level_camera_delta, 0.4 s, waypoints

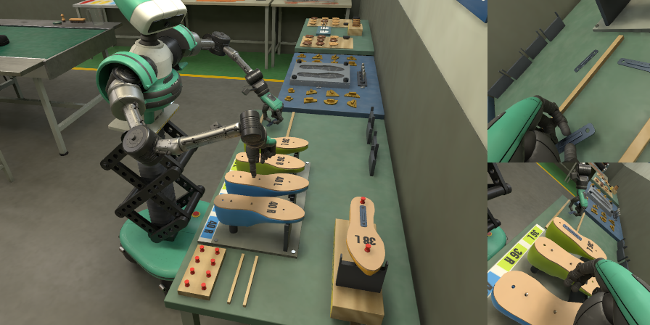R 23 626 902, 2 100 1, 27 -1 96, 58, tips 15 10 124, 24 83 125, 6 83 125, -10 40 66, -21 39 60. L 109 776 1452, 0 100 0, -85 0 53, 4, tips 17 -33 107, 19 -59 107, 7 -44 65, -9 -40 58, -21 -39 53. Base. Camera 802, -2 56 83, 100 3 0

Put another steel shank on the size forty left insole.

R500500500t500499500i500500500m500500500r500500500l501500500 L500403500500500500496t501492495i501508496m500499497r499498498l500499498 B500500500
